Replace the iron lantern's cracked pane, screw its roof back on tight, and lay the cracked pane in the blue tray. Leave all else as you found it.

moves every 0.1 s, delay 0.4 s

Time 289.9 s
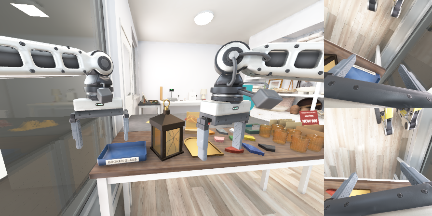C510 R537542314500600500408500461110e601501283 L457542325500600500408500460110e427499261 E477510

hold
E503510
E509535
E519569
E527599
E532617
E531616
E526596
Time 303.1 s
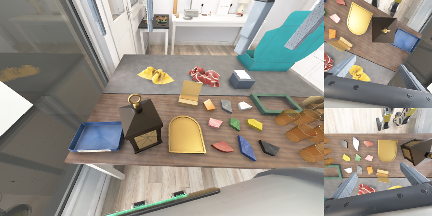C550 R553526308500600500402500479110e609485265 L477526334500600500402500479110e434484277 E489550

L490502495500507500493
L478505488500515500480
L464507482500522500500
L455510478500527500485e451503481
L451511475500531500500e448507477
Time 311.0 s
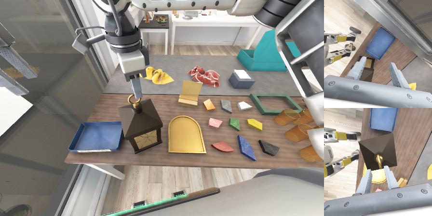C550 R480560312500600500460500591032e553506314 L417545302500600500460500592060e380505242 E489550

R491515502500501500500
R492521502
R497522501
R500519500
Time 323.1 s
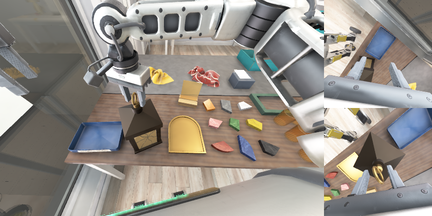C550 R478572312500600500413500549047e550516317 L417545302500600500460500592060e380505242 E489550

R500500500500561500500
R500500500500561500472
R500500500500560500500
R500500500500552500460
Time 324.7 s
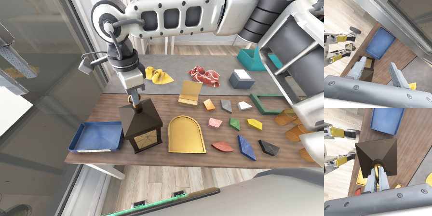C550 R477571312500600500440500580007e550513316 L417545302500600500460500592060e380505242 E489550

R501501499500439500500
R501501499500447500540
R501501500500489500540e501500500
R500501500500534500534
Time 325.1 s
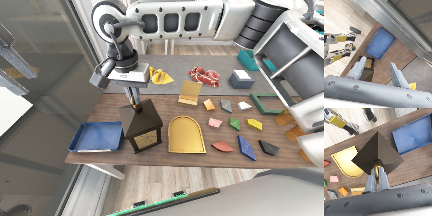C550 R477571312500600500400500503007e550516317 L417545302500600500460500592060e380505242 E489550

R499500500500557500500
R499500500500561500500
R500500500500561500500e500491498
R500500500500561500500
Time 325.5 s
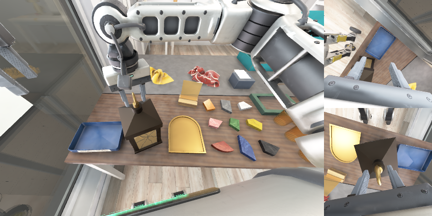C550 R478571312500600500407500463057e549518317 L417545302500600500460500592060e380505242 E489550

R500500500500561500500
R500500500500560500500
R500500500500560500500
R500500500500561500500e500489497
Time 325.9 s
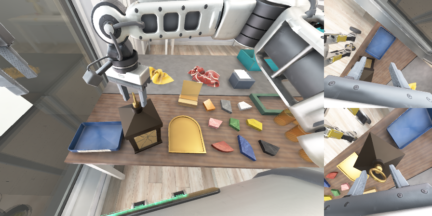C550 R477571312500600500413500549058e549515317 L417545302500600500460500592060e380505242 E489550

R500500500500561500500
R500500500501561500472
R500500500500561500500
R500500500500557500500e499488496
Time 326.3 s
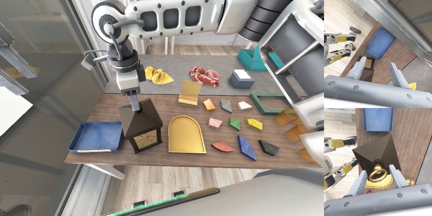C550 R477571312500600500472500596058e549512316 L417545302500600500460500592060e380505242 E489550

R500500500500536500500
R500500500500513500500
hold
R500499500
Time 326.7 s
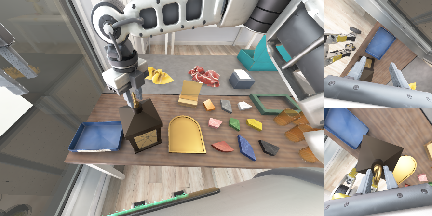C550 R477571312500600500558500581030e549508315 L417545302500600500460500592060e380505242 E489550

hold
hold
hold
R500501500500475500470
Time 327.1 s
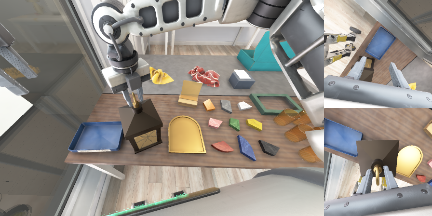C550 R478571312500600500581500559030e549505314 L417545302500600500460500592060e380505242 E489550

R500501500500450500500
R500500500500440500500
R500502500500439500500
R500502500500439500500
R500502500500439500500e501508502
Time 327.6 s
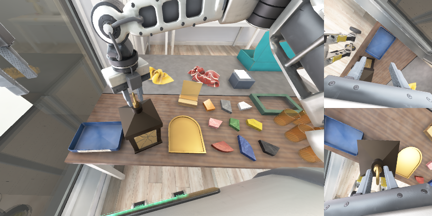C550 R477571312500600500572500569030e549506314 L417545302500600500460500592060e380505242 E489550

R500502500500439500500
R500502500500439500500
R500502500500439500500
R500502500500439500500
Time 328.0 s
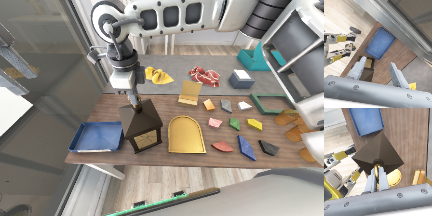C550 R477571312500600500492500600006e549511316 L417545302500600500460500592060e380505242 E489550

R500502500500439500500
R500502500500439500500
R500502500500439500500e500504501
R501502500500448500540
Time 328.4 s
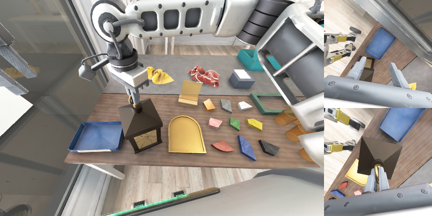C550 R477571312500600500417500555006e549514316 L417545302500600500460500592060e380505242 E489550

R501502500500489500540
R500502500500534500540
R500500500501556500519
R500499500500560500500
